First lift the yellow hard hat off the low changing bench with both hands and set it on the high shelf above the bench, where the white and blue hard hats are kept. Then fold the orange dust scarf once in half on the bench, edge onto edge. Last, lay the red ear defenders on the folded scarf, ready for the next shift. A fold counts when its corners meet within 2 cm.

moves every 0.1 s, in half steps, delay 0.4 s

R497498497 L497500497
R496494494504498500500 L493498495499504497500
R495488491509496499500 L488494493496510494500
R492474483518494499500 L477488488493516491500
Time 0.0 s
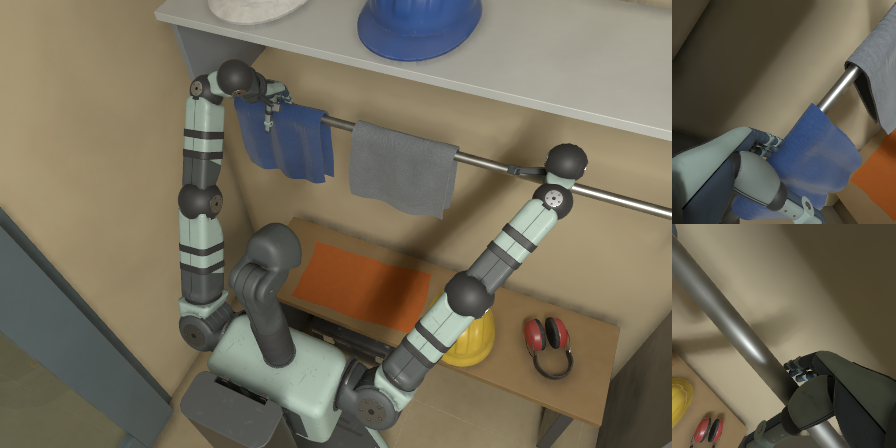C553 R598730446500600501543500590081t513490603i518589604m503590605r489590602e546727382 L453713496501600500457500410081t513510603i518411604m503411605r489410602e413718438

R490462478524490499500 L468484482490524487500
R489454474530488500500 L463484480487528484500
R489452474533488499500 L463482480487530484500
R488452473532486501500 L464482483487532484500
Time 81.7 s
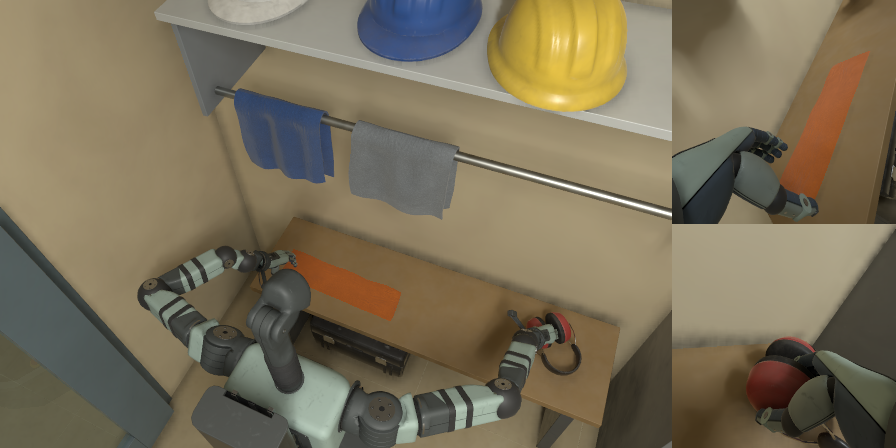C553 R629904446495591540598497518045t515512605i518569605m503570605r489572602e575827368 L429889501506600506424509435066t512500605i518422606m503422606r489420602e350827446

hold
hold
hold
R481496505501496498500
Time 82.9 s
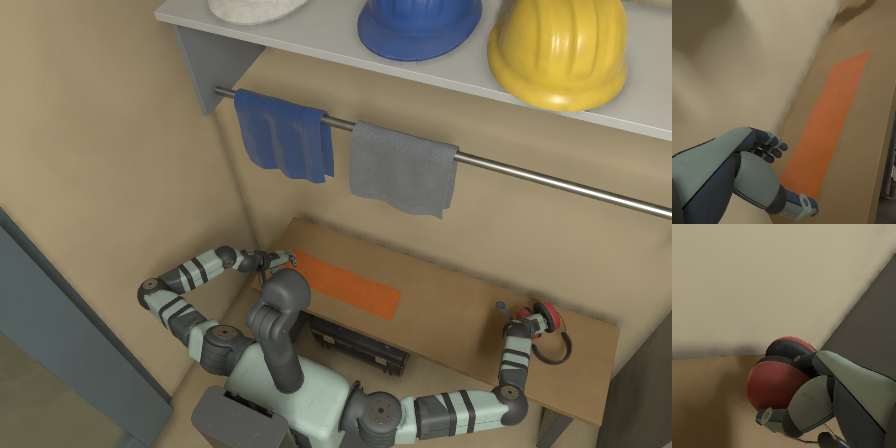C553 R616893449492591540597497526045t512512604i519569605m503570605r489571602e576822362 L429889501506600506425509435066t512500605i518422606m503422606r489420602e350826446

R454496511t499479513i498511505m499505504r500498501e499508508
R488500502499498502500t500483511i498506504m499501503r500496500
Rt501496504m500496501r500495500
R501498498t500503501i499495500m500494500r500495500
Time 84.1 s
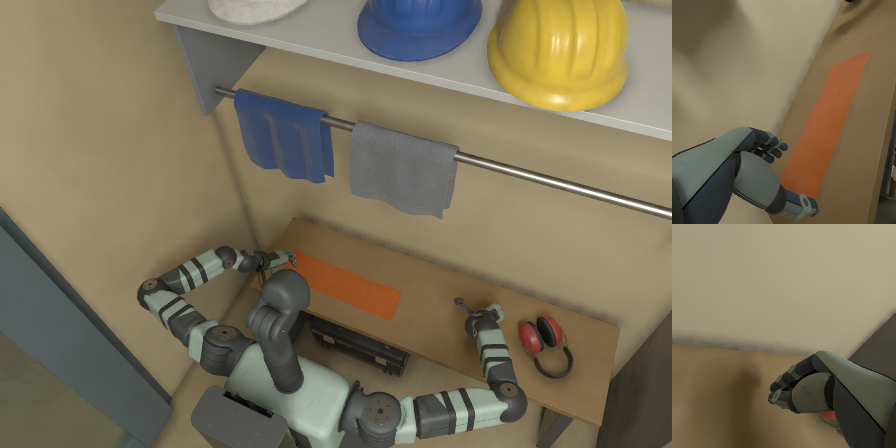C553 R589892457485592538591497542000t512536605i518545606m503546606r490553602e576822364 L429889501506600506424509435066t512500605i518422606m503422606r489420602e350827446

R509492478i500505500m500502500r500499500
R510492476i500504500m501500500r500498500
R510492476t501499499i500506500m500502500r500502500
R510492476500502500500i500505500m500501500r500501500
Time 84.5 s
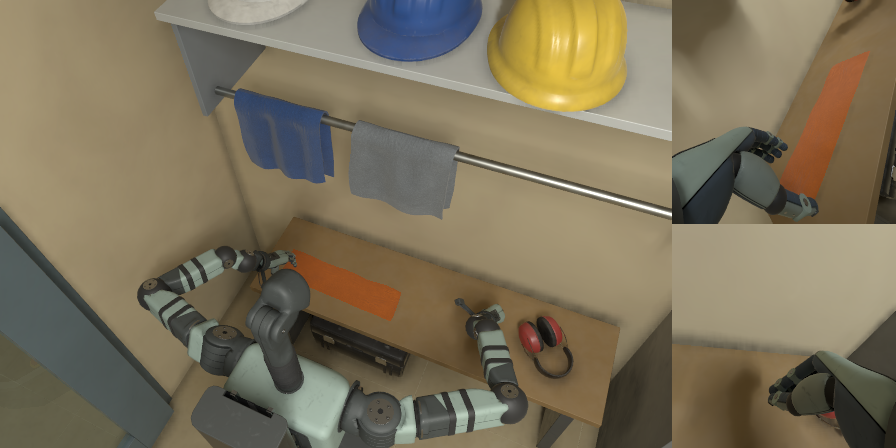C553 R589892455485592538591497542000t512534605i518542605m503544605r490547602e576821363 L429889501506600506425509435066t512500605i518422606m503422606r489420602e350827446

R509492478t501498500i500505500m500502500r500502500
R512492477t500499500i500503499m500499500r500499500
R510492476t500497500i500505499m500503500r500502500
R510492476t500499500i501504499m500501500r500501500
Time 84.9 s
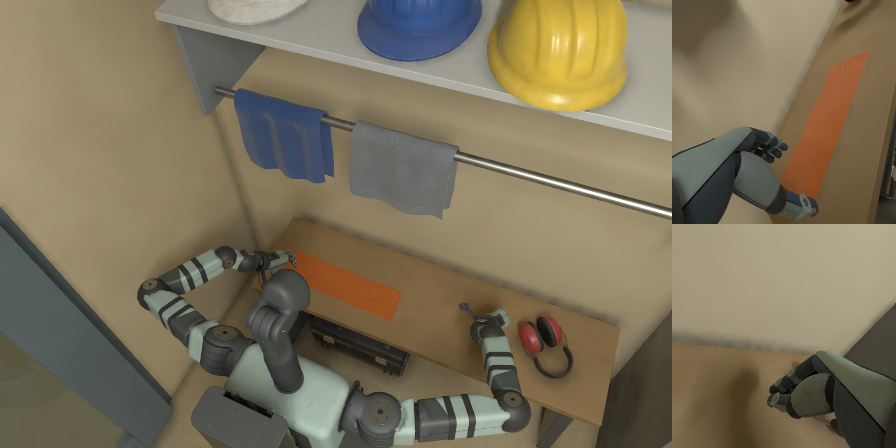C553 R591890451485592538591497542000t512533605i517543606m504546605r490546602e577821358 L429889501506600506425509435066t512500605i518422606m503422606r489420602e350827446

R510492476t500497500i500504500m500503500r500503500
R512492477t500499500m500501500
R512492477t500496500i500504500m500505500r500505500
R512492477500502500500t500498500i500502500m500502500r500502500
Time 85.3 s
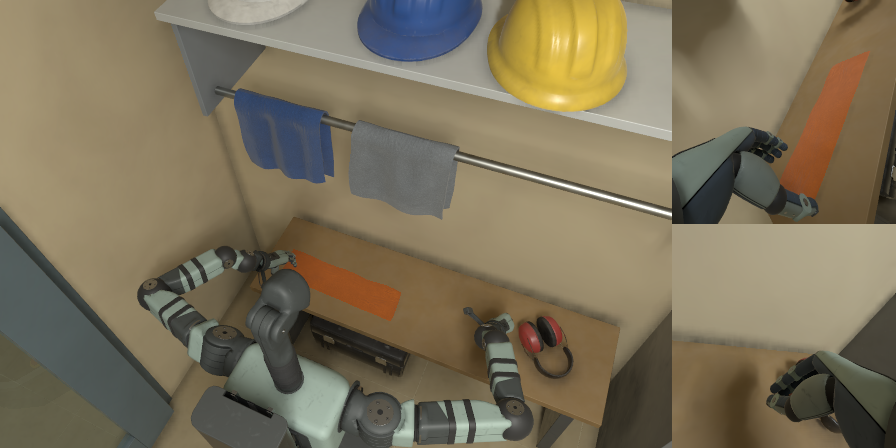C553 R594889446486592538591497541003t513531604i517546605m503547605r490547602e577820353 L429889501506600506425509435066t512500605i518422606m503422606r489420602e350827446

R514492478t500496500i500504500m500504500r500504500
R516492478t500499500i500501500m500501500r500501500
R518492477t500496500i500504500m500504500r500504500
R523492477t500499500i500501500m500501500r500501500
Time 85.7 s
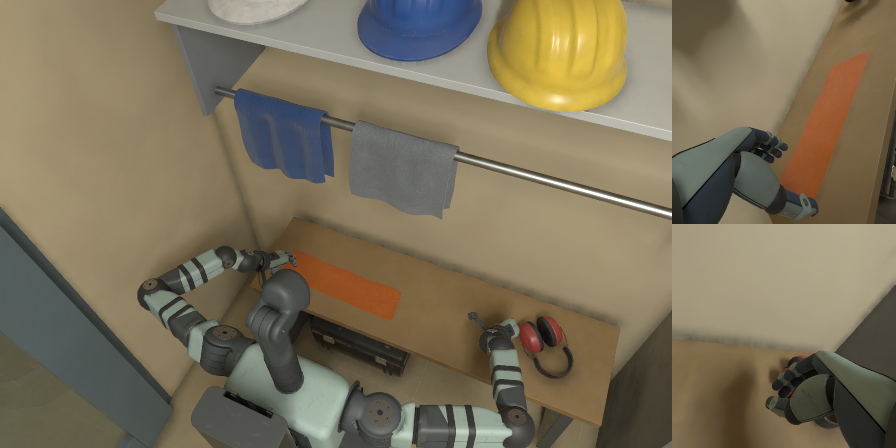C553 R596888441486591538591497541009t512529604i517550605m503550605r490551602e577819348 L429889501506600506424509435066t512500605i518422606m503422606r489420602e350827446

R526492479t500496500i500504500m500504500r500504500
R533494479500502500500t500499500i500501500m500501500r500501500
R546496483t500496500i500504500m500504500r500504500
R566496487500502500500t500493500i500506500m500506500r500506500
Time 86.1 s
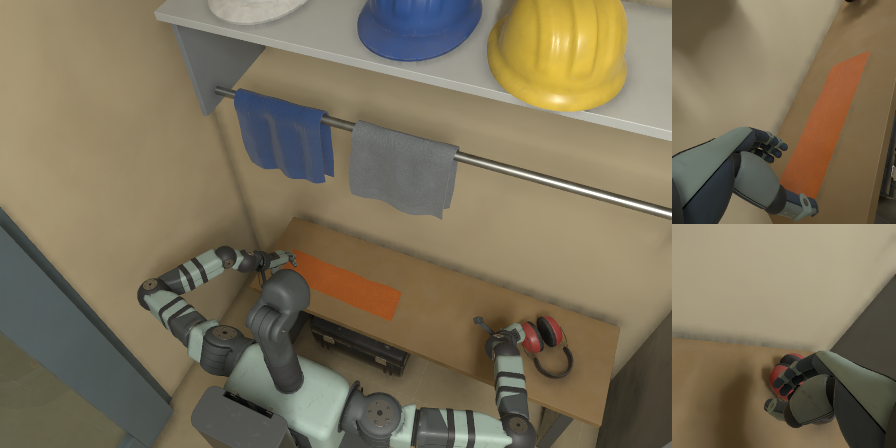C553 R599886437486592538592497540015t512526604i517553605m503553605r490554602e576819344 L429889501506600506424509435066t512500605i518422606m503422606r489420602e350827446

R583500494501504498500t500490500i500509500m500509500r500509500
R590504503t500489500i500511500m500511500r500511500
R578506507t500488500i500511500m500511500r500511500
R554502506500502500500t500489500i500511500m500511500r500511500
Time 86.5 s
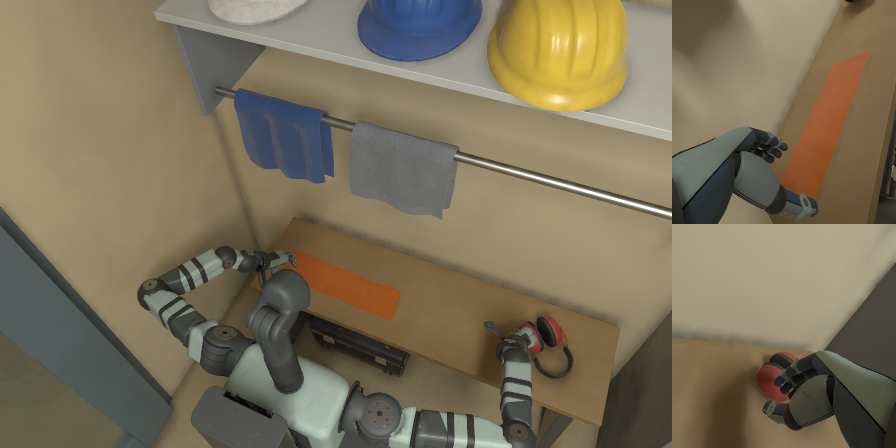C553 R607885433486592538592498539021t512523604i517556605m503556605r489557602e576818341 L429889501506600506424509435066t512500605i518422606m503422606r489420602e350827446

R527500503
R509498499
hold
hold
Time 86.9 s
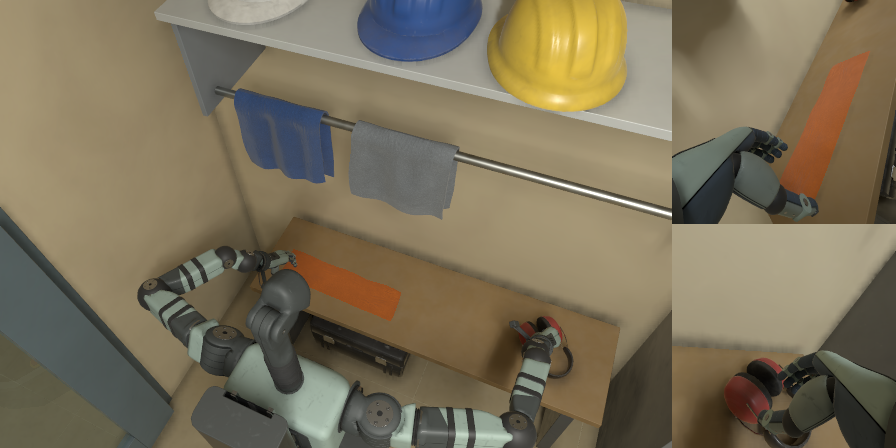C553 R624886433487592538593497538045t512511604i518568605m503568605r489569602e577819347 L429889501506600506425509435066t512500605i518422606m503422606r489420602e350827446

R498516506500498500500
R497534512
R497548516502496501500
R497550518502496501500e498530530
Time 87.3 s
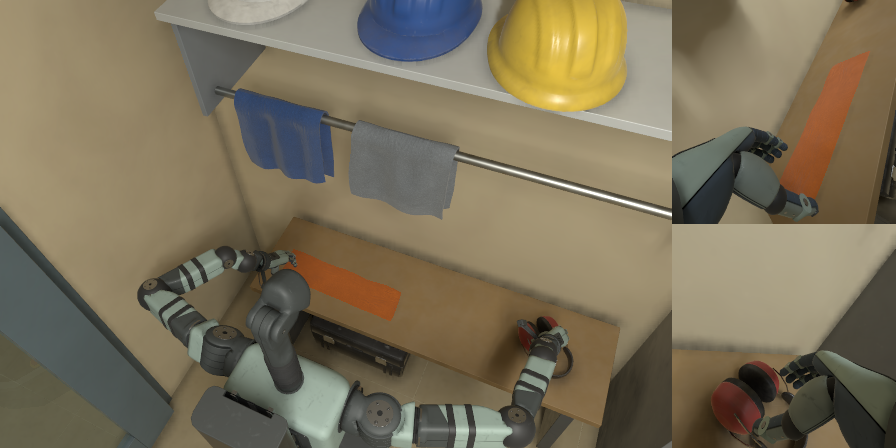C553 R628886433487591538593497537059t512503604i518576605m503575605r489576602e577819349 L429889501506600506424509435066t512500605i518422606m503422606r489420602e350827446

R495546517
R493542517
R493538517
R492536514
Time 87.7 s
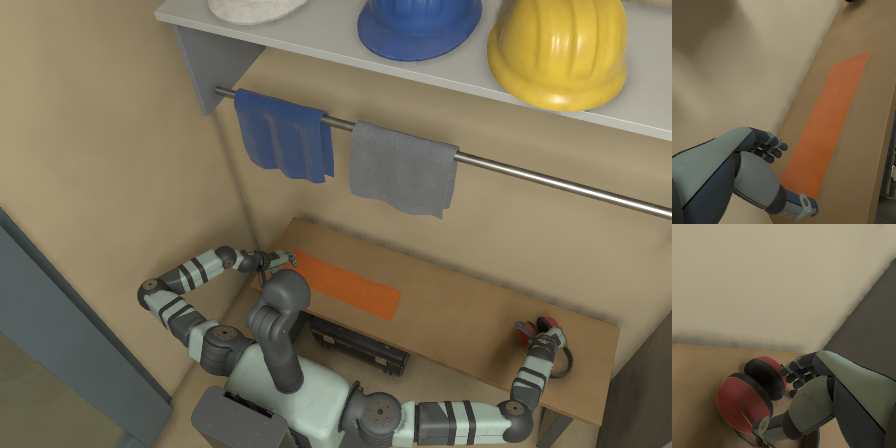C553 R628894436486591538592498539060t512503604i518576605m503576605r489576602e577821353 L429889501506600506425509435066t512500605i518422606m503422606r489420602e350827446

R492536514
R494538515
R495534513
R495526511
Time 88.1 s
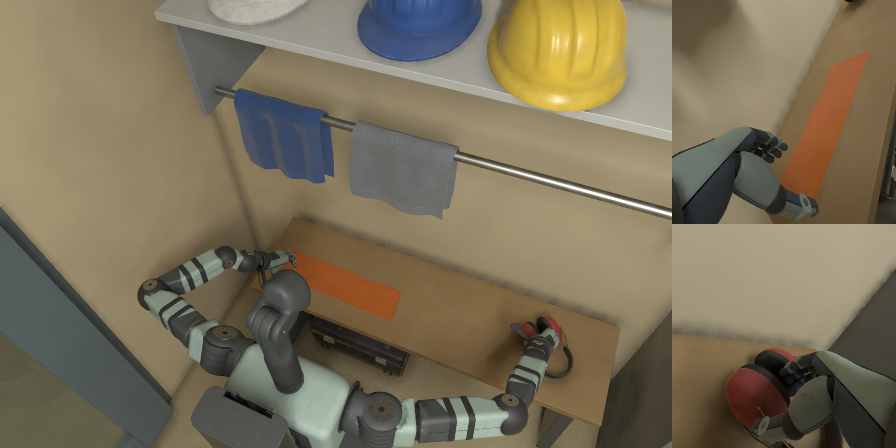C553 R627903440486591538592498540060t512503604i518576605m503575605r489576602e576826359 L429889501506600506424509435066t512500605i518422606m503422606r489420602e350827446

R497514507
R497504501
hold
hold
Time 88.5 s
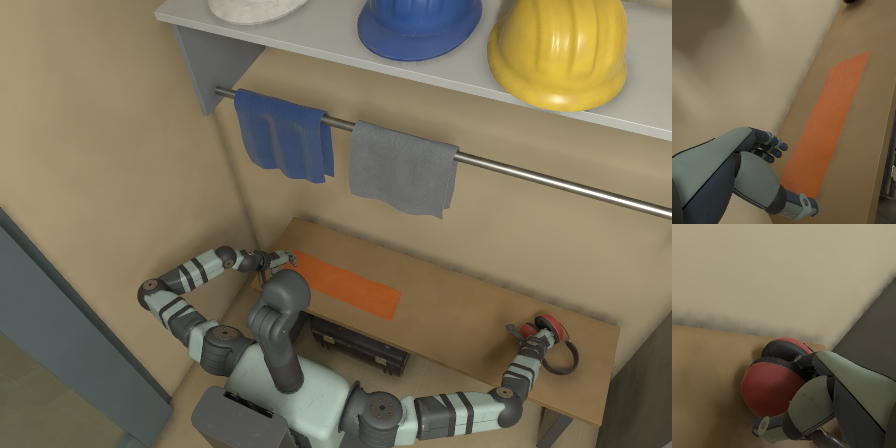C553 R626910443486591538592498540060t512503604i518576605m503575605r489576602e575830364 L429889501506600506424509435066t512500605i518422606m503422606r489420602e350827446

hold
Rt501503500i500499500m500498500r500499500
Rt501506500i500495500m500495500r500496500
Rm500495500
Rt500505500i500495500m500495500r500501500
Rt499500500i500495500m500501500r500502500
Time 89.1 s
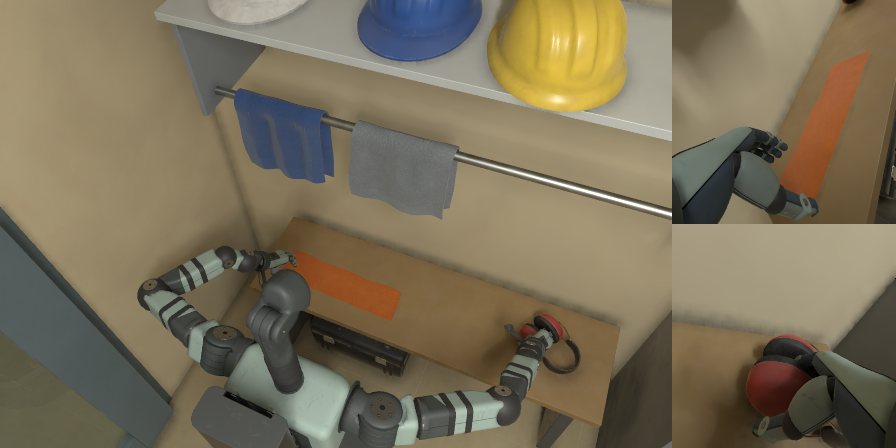C553 R625912443486591538592497540060t512503604i518576605m503575605r489577602e575832365 L429889501506600506424509435066t512500605i518422606m503422606r489420602e350827446

Ri500495500
Rt500501500i501500500m500499500
Rt502519498i500492499m500494499r500498500
Rt503536491i499482497m500489498r500496500
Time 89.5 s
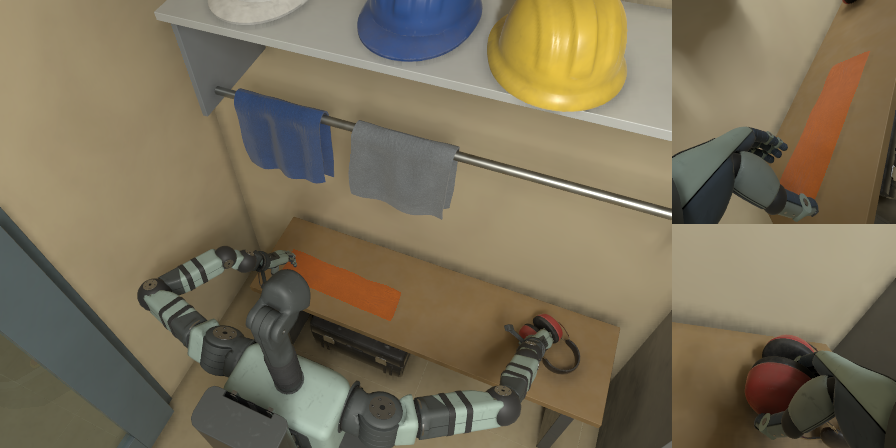C553 R625912443486591538592497540050t513508604i518570605m503572605r489575602e575832365 L429889501506600506425509435066t512500605i518422606m503422606r489420602e350827446

R500498500t505546483i499474494m500485497r500494500
R500496500t505543484m500484497r500493500
R500484500t505544482i499471492m501482496
R498470499t504544482r501494499
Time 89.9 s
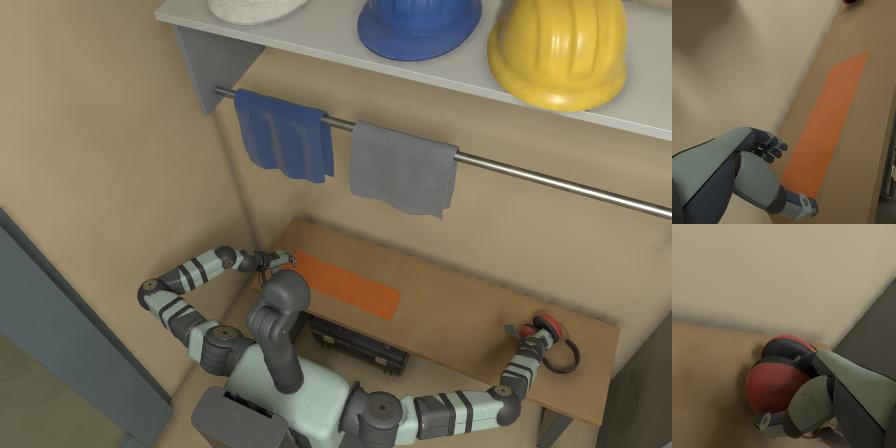C553 R625912443486591538592497540048t513510604i518569605m503572605r489575602e575832365 L429889501506600506424509435066t512500605i518422606m503422606r489420602e350827446

R500452500m501483496r501494499
R499442497
R499440497
R501444498
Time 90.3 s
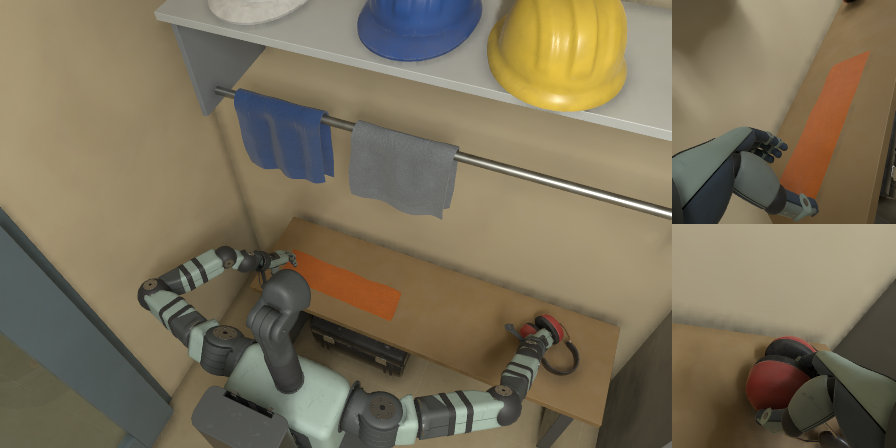C553 R625910443486591538592498540045t515512605i517569605m503570605r489572603e575831365 L429889501506600506424509435066t512500605i518422606m503422606r489420602e350827446

R500454500
R500466500t501544482r500494500
R498482499
R498492499
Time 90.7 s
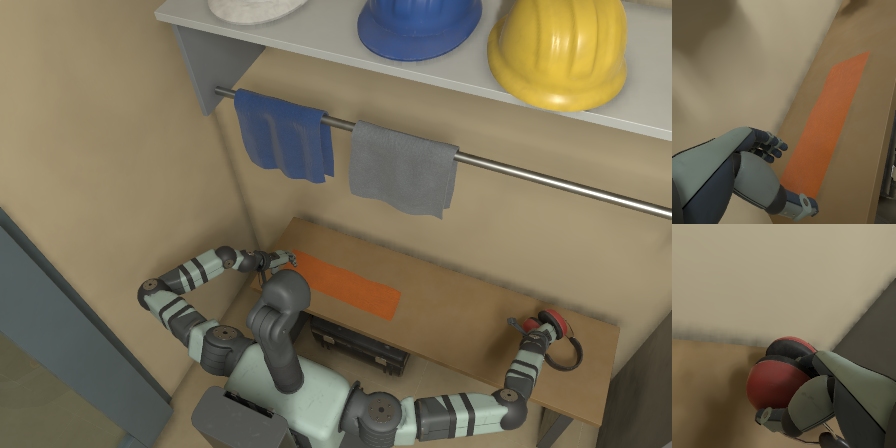C553 R625899443486591538592498540045t515512605i516569605m503570605r489572602e576826361 L429889501506600506424509435066t512500605i518422606m503422606r489420602e350827446

hold
R498496499501500498500
hold
Rt500544482
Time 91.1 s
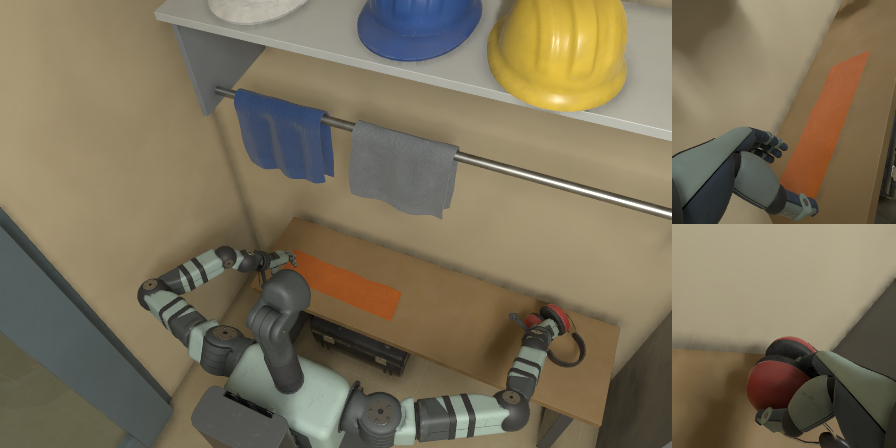C553 R625894443486591538592498540045t515512605i516569605m503570605r489572602e577822359 L429889501506600506425509435066t512500605i518422606m503422606r489420602e350827446

R496496500
R481496505500496500500
R458494513500494500500
R431494521501490498500
R410492529501486498500e500504496
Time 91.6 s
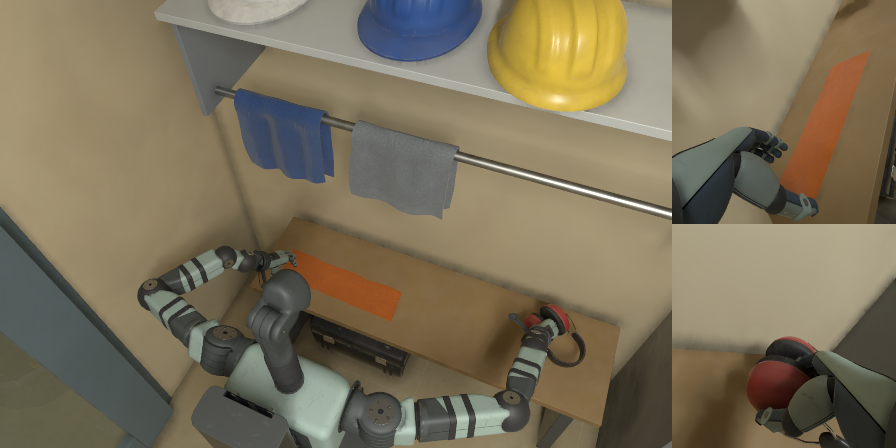C553 R625894443486591539592497539045t514512605i516569605m503570605r489572602e577822359 L429889501506600506424509435066t512500605i518422606m503422606r489420602e350827446

R395492532500484500500
R393492533500484500500
R393492533500484500500
R392492535501484498500
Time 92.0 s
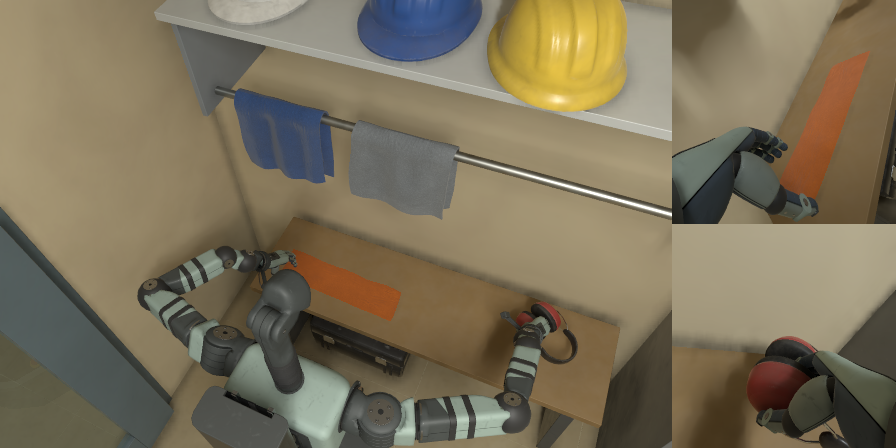C553 R617894446485591538590497543045t513512605i516569605m503570605r489572602e577822358 L429889501506600506424509435066t512500605i518422606m503422606r489420602e350827446

R393492533500484500500
R393492533500484500500t500544482i501471493r501494499
R392492535500484500500e493506543
R393494533500484500500e492510544
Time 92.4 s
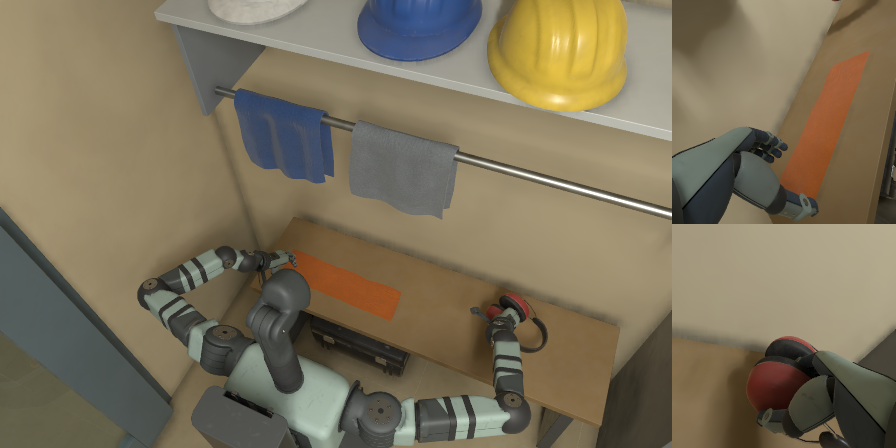C553 R595893453480591536585497553045t513512605i516569605m503570605r489572602e577822358 L429889501506600506425509435066t512500605i518422606m503422606r489420602e350827446

R393496533500484500500
R393496533500484500500t504545482i500473493
R395498534501484498500
R395500534501484498500
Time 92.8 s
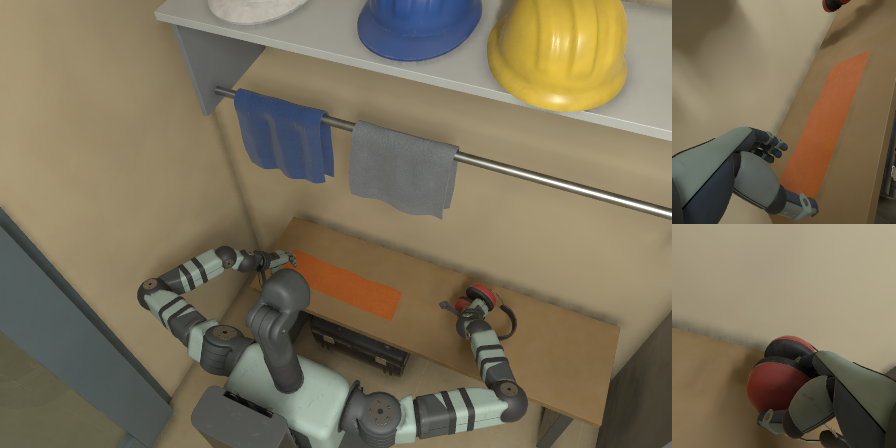C553 R573892460477591533578497562045t511511604i517568605m503570605r489573602e576821365 L429889501506600506424509435066t512500605i518422606m503422606r489420602e350827446

R394500535500484500500e470512570
R394500535500484500500
R395502534502484501500t506545482i499474493
R395504534502484501500
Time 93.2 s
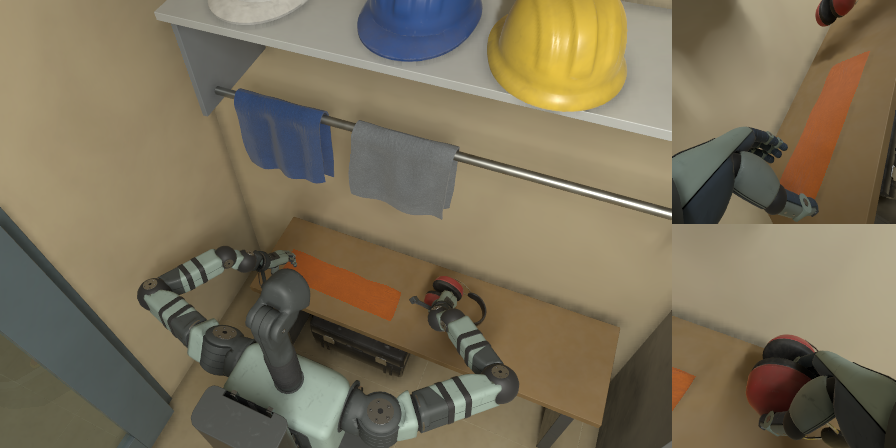C553 R550892468473591530570497571045t509511604i518567605m503570605r490573602e573822377 L429889501506600506424509435066t512500605i518422606m503422606r489420602e350827446

R396508534500484500500e447518569
R396508534501484498500
R394508535502484501500t506545482
R396506536502484501500
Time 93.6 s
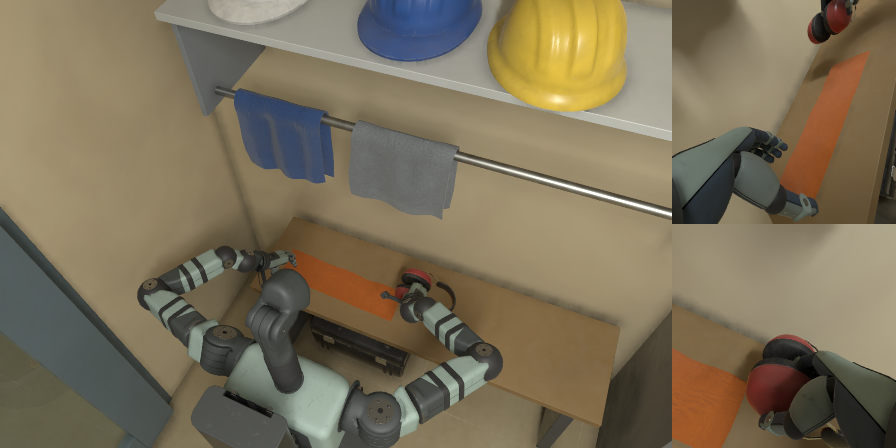C553 R527892475470591527561497579045t509511604i518567605m503570605r490573602e566824391 L429889501506600506424509435066t512500605i518422606m503422606r489420602e350827446

R396508536500486500500e429514559
R394508535501484498500e425520553
R395508534503484499500
R396508534502484501500t506545481r499494500
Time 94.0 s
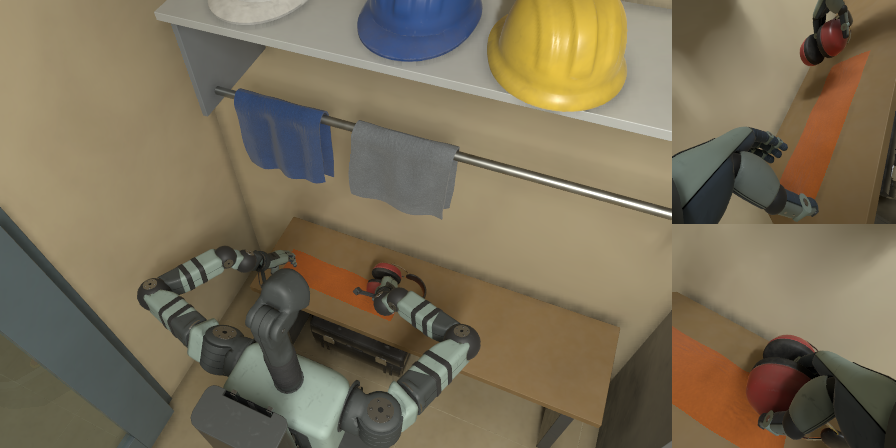C553 R505895483467591523552497586045t510511604i517567605m503570605r490573602e555827405 L429889501506600506425509435066t512500605i518422606m503422606r489420602e350827446

R404510533500486500500
R411514530500488500500
R435524520503490499500
R460536513503494499500
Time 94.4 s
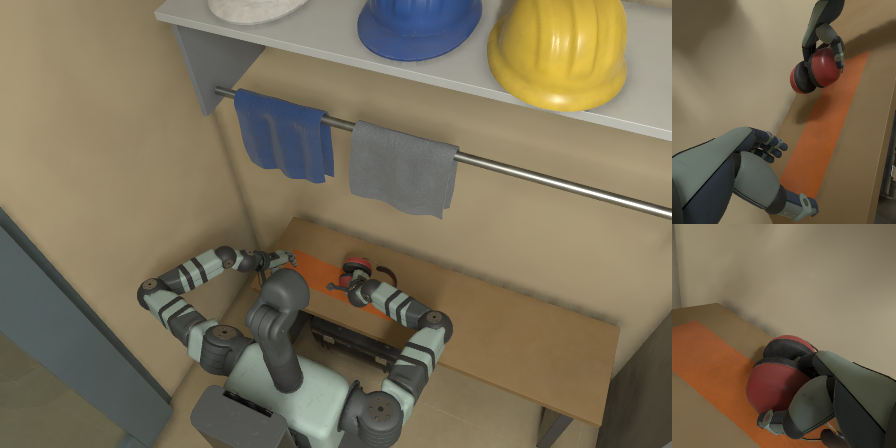C553 R483897491464591519542497591045t511511604i517567605m503570605r490573602e539830417 L429889501506600506425509435066t512500605i518422606m503422606r489420602e350827446

R484538506
R496536500
R501532498
R502526496
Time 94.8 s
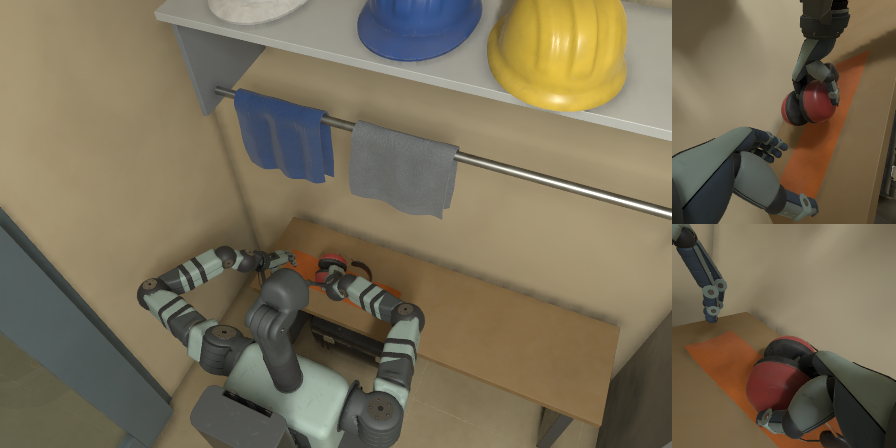C553 R464901497463592515533498594045t513511604i517568605m503570605r489572602e523833423 L429889501506600506425509435066t512500605i518422606m503422606r489420602e350827446

R501514498
hold
hold
hold
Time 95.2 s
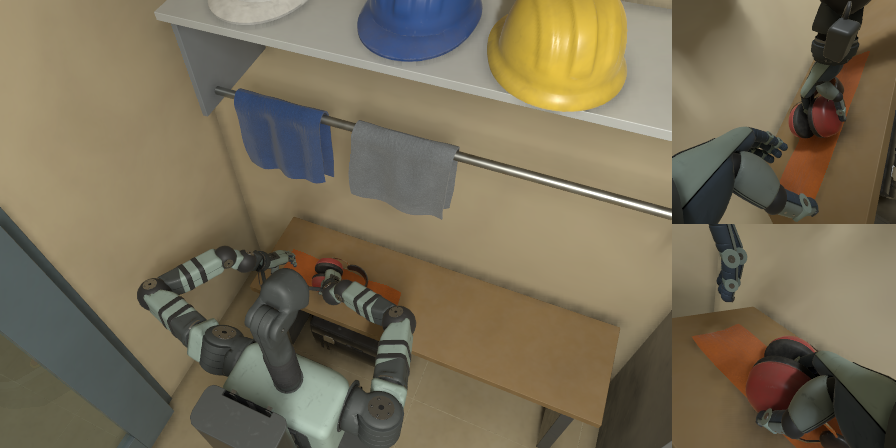C553 R462910498463592515532497595045t513511604i517568605m503570605r489572602e518837423 L429889501506600506424509435066t512500605i518422606m503422606r489420602e350827446

hold
hold
R503498497
Re504510495
Rt503545482i500473493r501494500
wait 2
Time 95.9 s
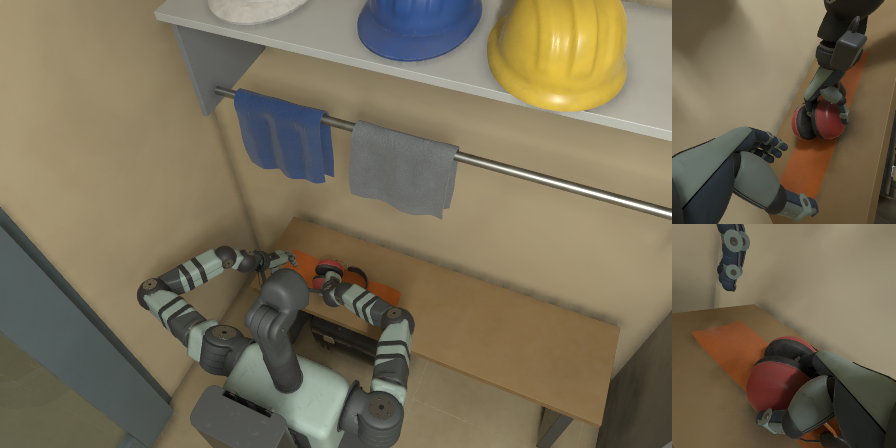C553 R462912498463592516532497595045t513511604i517568605m503570605r489572602e518838423 L429889501506600506425509435066t512500605i518422606m503422606r489420602e350827446

hold
R501498498
R499500497499500502500t500527494i499484498m500491499r500497500
R500500496t500503500i500498500m500499500r500499500
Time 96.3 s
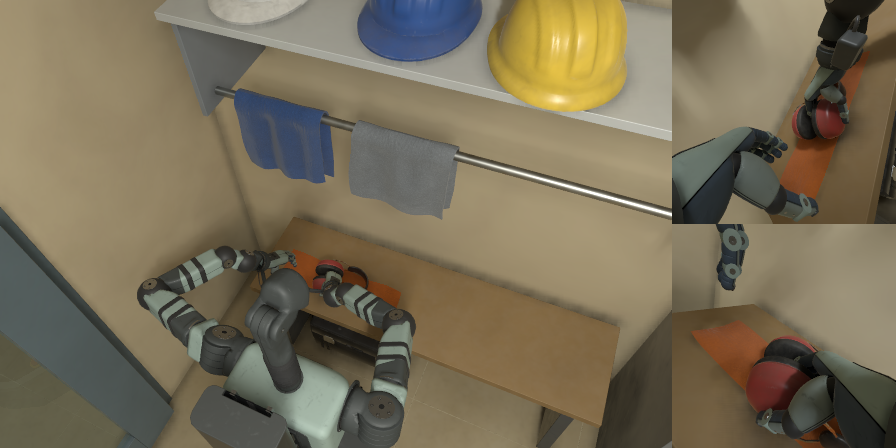C553 R462912498463592516532497595045t513511604i518568605m503570605r490572602e519839422 L429889501506600506425509435066t512500605i518422606m503422606r489420602e350827446

Rt500499500i500501500m500501500r500501500
R500500496
R498498495t500500499m500501500r500501500
Rt500499500i501500500r500501500
R503492497t500496500i500504500m500504500r500504500
R510476496t500492500i500508500m500508499r500508500
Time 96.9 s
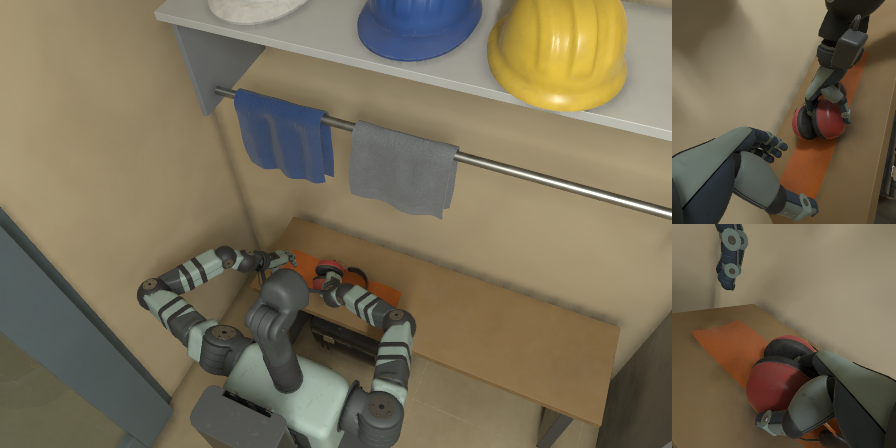C553 R462912498462591516532497595049t513509605i518569606m503571606r490573602e519840422 L429889501506600506424509435066t512500605i518422606m503422606r489420602e350827446

R517460492t500494500i499508500m500510499
R522446490t500497500i500503500r500504500
R525440487t500501500i500499500r500500499
R526436485i500497500m501500500r500498500
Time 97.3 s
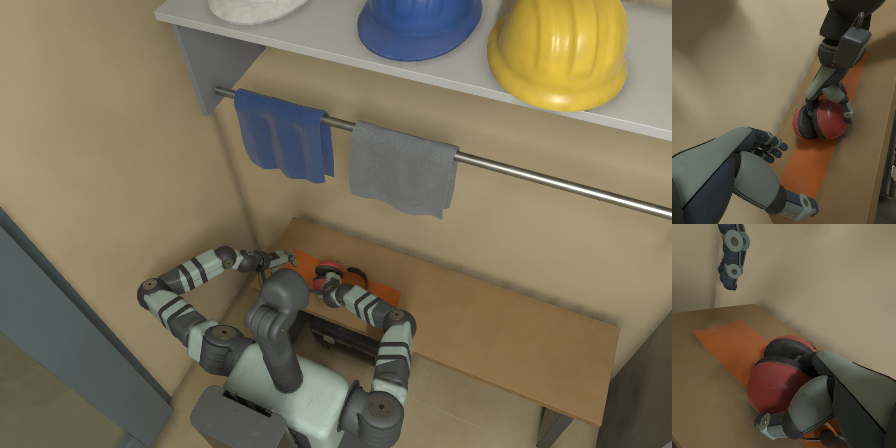C553 R462912497462591515532497595052t513507604i518571605m503573606r490576602e519839422 L429889501506600506425509435066t512500605i518422606m503422606r489420602e350827446

R517438475i500498500m500496500
R501438457m500495500r500495500
R483442437m500495500
R471448425
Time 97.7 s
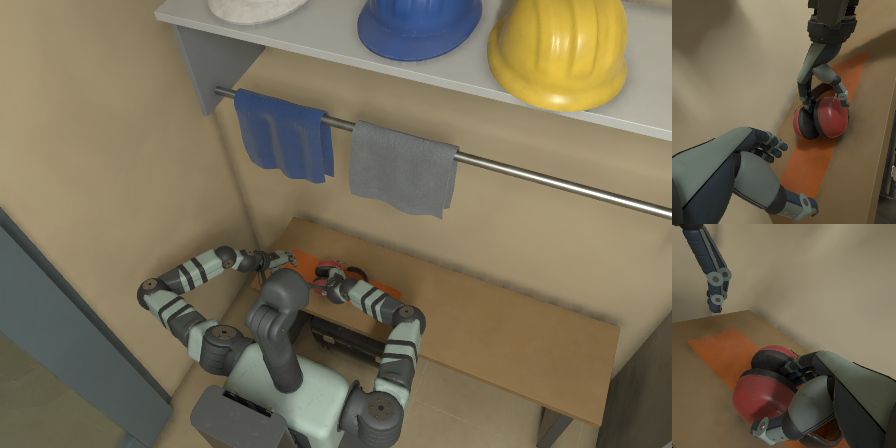C553 R466902495462591516532497595065t513502604i518577606m503582605r490582602e526833422 L429889501506600506424509435066t512500605i518422606m503422606r489420602e350827446

R465454422t500499500i500501500e496488505
R466458427e486494507
R472466438e481490509
R480476455e481480509
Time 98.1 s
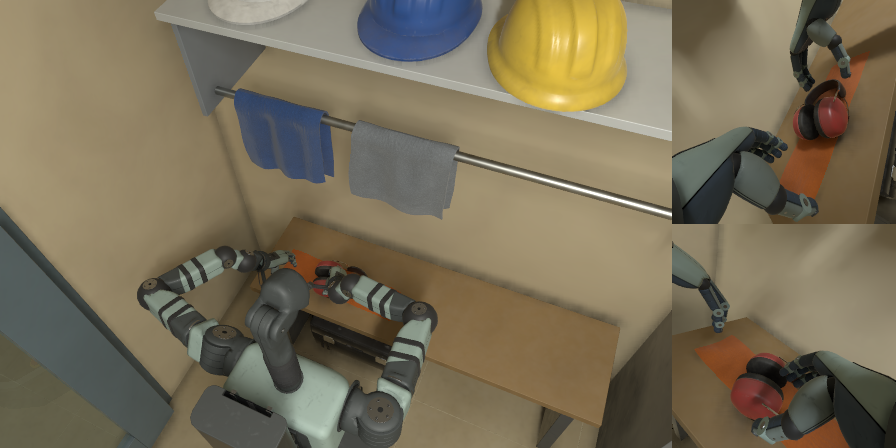C553 R467889487462591516532497595061t513503604i518576606m503578605r490577602e532826421 L429889501506600506424509435066t512500605i518422606m503422606r489420602e350827446

R490486472e488478508
R495494487
hold
hold
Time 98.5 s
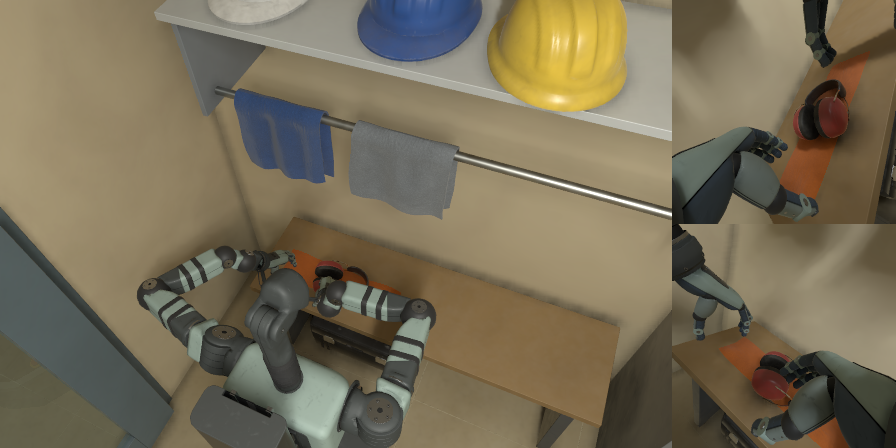C553 R460880472462591516532497595061t513503604i518576606m504576605r490576602e530824422 L429889501506600506425509435066t512500605i518422606m503422606r489420602e350827446

hold
R501498498
hold
hold
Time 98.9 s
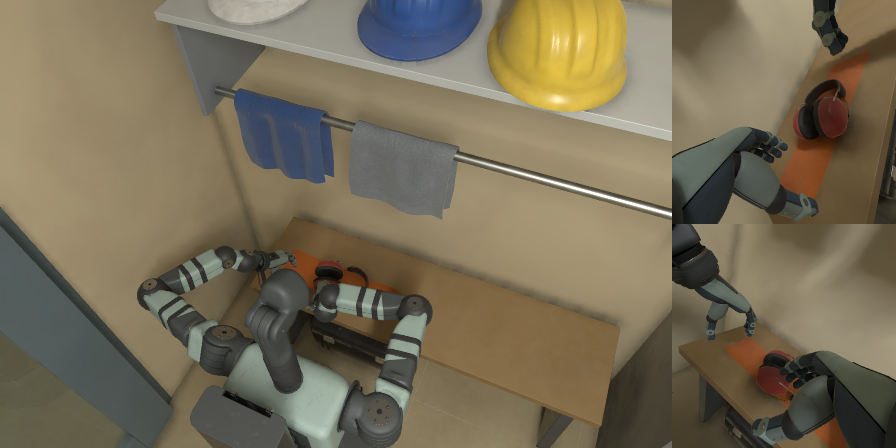C553 R458879469462591515532497595061t513503604i518576606m504576605r490576602e529821423 L429889501506600506425509435066t512500605i518422606m503422606r489420602e350827446

hold
hold
hold
hold
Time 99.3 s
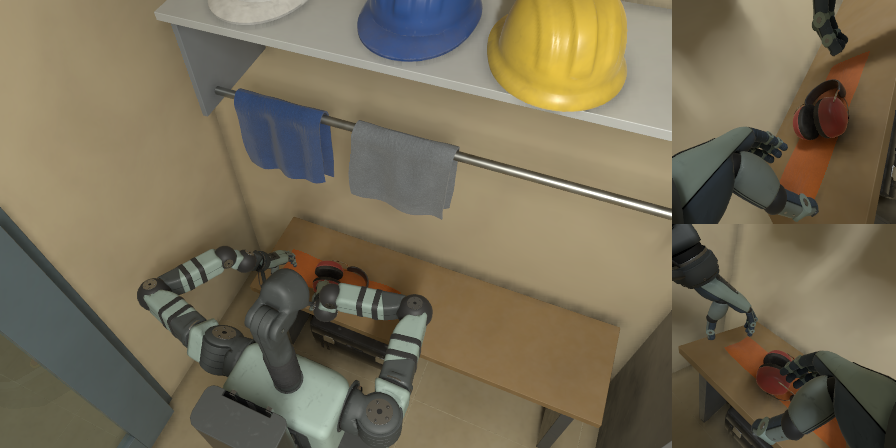C553 R458879469462591515532498595061t513503604i518576606m504576605r490576602e529821423 L429889501506600506424509435066t512500605i518422606m503422606r489420602e350827446

hold
hold
hold
hold
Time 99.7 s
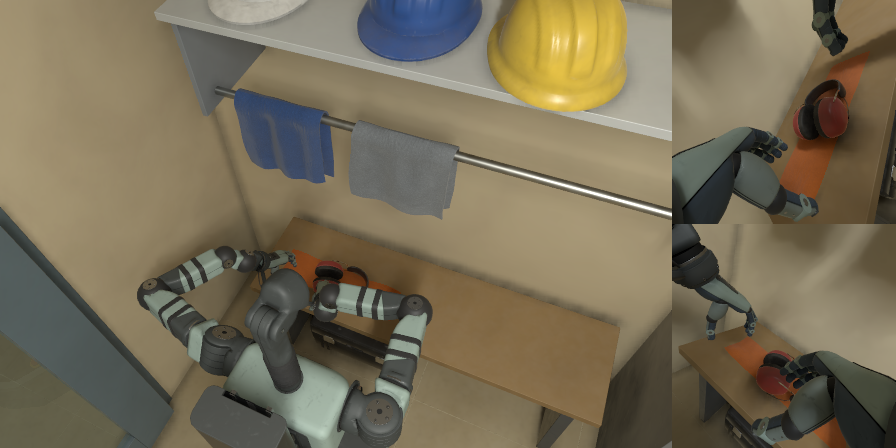C553 R458879469462591515532498595061t513503604i518576606m504576605r490576602e529821423 L429889501506600506424509435066t512500605i518422606m503422606r489420602e350827446

done
